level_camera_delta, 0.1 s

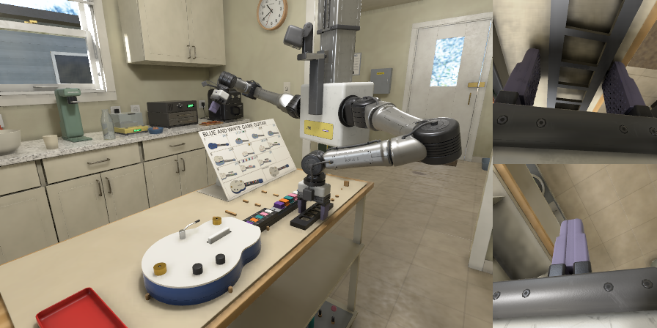R -176 103 1432, -47 85 -23, -50 -4 86, 0. L 214 412 840, 0 100 0, 76 1 -65, 70. Base. Camera 436, -1 27 96, 100 3 0

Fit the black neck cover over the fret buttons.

L500500500500500500460
